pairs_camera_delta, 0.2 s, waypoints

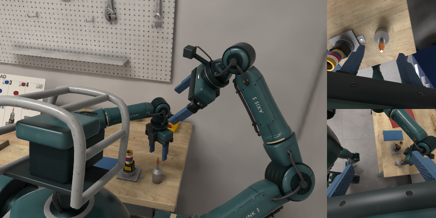R 37 -15 728, -63 47 62, 15 -70 70, 110. L -22 179 1095, -5 89 46, 70 35 -62, 62. Base. Camera 811, 4 -89 -46

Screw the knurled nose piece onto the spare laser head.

R: position x=+0 y=+0 z=+0 | L: position x=+1 y=+6 z=+4 grip=-6 | base forward=+0 left=+0 turn_left=+0.0
